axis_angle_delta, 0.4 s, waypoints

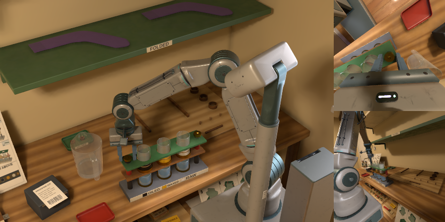R 387 341 181, 0 0 -100, 43 90 0, 37. Base. Camera -764 872 1328, 68 -41 -60, -53 -85 -1

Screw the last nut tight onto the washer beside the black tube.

position: 0.0 0.0 -0.1; rotation: 0.00 0.00 1.00 41.7
base: 0.0 0.0 0.0
